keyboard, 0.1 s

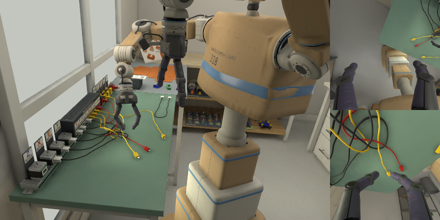R -130 497 898, 12 90 -42, 97 -1 24, 26, tips 0 -22 146, 0 21 146. L 25 220 602, 0 100 0, -37 0 93, 126, tips 0 75 146, 0 -74 147. Base. Camera 583, 2 42 91, 100 -5 0

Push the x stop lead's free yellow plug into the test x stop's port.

R> d9 f6 s21 q6
